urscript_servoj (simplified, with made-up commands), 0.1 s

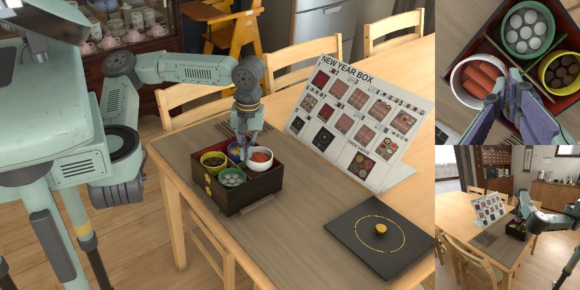R joints -82 103 74 123 70 96 78, 587 116 853, -1 0 -100, -84 53 1, 3. Torso joints 543. Base. Camera 241 -670 1523, 25 76 -60, 94 -34 -3
servoj([-1.4278, 1.7998, 1.2961, 2.1492, 1.2252, 1.6740, 1.3648])
rq_move(248)
set_torso([0.543])
set_base([0.000, 0.000, 0.0000])

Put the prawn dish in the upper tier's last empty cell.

servoj([-1.4311, 1.7775, 1.3319, 2.1707, 1.2638, 1.6490, 1.3592])
rq_move(255)
